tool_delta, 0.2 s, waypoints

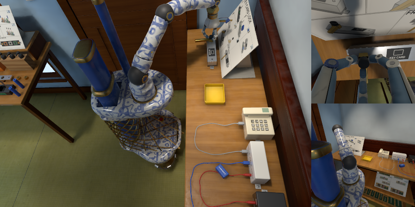R 202 1012 1127, 1 100 0, -64 1 -77, 34, tips 0 -25 146, 22 13 147, -22 12 146. Base. Camera 1097, -14 84 53, 99 16 0

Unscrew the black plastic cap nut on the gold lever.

R501500500500500518501t500500500i500500500m501500500 B500500500
